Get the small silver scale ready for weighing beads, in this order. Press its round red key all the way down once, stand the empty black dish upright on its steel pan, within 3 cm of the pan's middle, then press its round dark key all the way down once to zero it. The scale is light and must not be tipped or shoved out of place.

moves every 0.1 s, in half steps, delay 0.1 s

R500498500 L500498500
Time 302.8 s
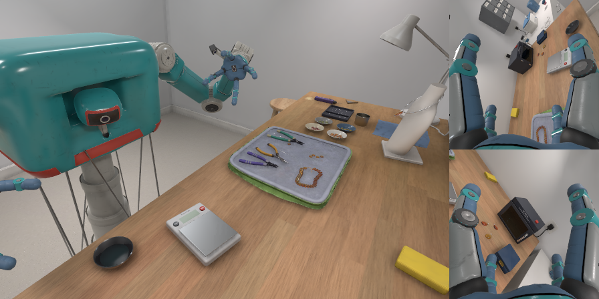C530 R434555308600507494494498400126t500427623i572500623m500572623r428500623e321590326 L505545438479515403406523524126t500573623i573500623m500427623r427500623e490593528

Le497488517
Le497466544
L498498502e496450558
Le493446557
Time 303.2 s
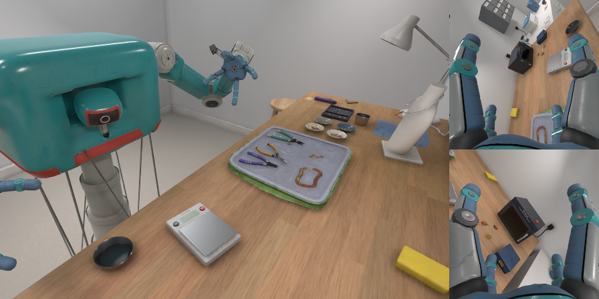C530 R434555307600507494494498400126t500427623i572500623m500572623r428500623e321590326 L505545438479515403406523524126t500573623i573500623m500427623r427500623e489590533

Le494442550
Le493442546
Le494448538
L500498502
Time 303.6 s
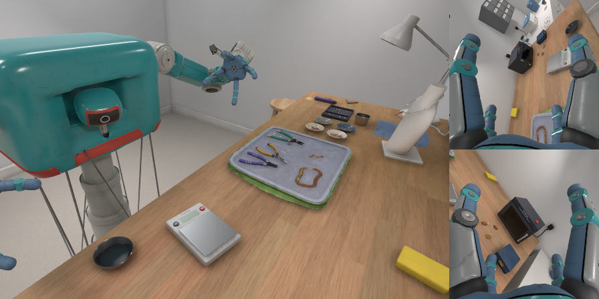C530 R434555307600507494494498400126t500427623i572500623m500572623r428500623e321590326 L505545438479515403406523524126t500573623i573500623m500427623r427500623e488574546

hold
hold
hold
L501506494503500505500t500498500i498500500m500502500r502500500
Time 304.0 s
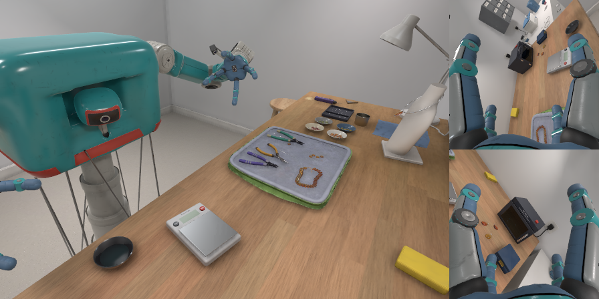C530 R434555307600507494494498400126t500427623i572500623m500572623r428500623e321590326 L505545438479515403406523524126t500573623i573500623m500427623r427500623e488574546

L501516487506498511500t500490500i490500500m500510500r510500500
L504526481510498516500t500488500i488500500m500512500r512500500
L505534474515498521500t500489500i489500500m500511500r511500500e520474496
L505542464517498525500t500492500i489500500m500511500r511500500e527466494
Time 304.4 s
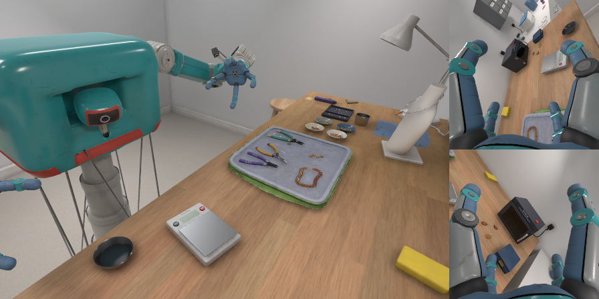C530 R434555308600507494494498400126t500427623i572500623m500572623r428500623e321590326 L506551434478519404403509524109t500561623i561500623m500439623r439500623e490570546

L502548459520498528500t500494500i489500500m500511500r511500500
L499550455523496530500t500495500i489500500m500511500r511500500
L496550454524496528500t500495500i489500500m500511500r511500500
L492550453526494527500t500494500i489500500m500511500r511500500
